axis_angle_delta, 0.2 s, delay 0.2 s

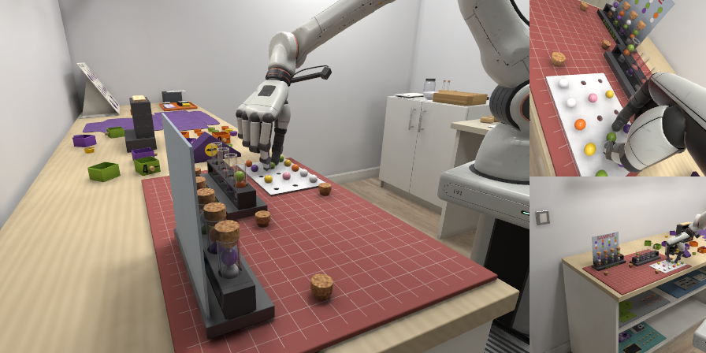R 565 -332 35, 2 1 -100, 89 45 2, 8, tips 22 46 176, 22 88 178, 9 62 105, -14 57 94, -30 55 85. Camera 1007 302 277, -52 -78 -35, -83 56 -2

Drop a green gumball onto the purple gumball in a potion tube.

gripper: 0.1; thumb: 0.0 0.1 0.0; index: 0.1 -0.8 0.0; middle: 0.0 0.0 0.0; ring: 0.0 0.0 -0.1; little: 0.0 0.0 0.0
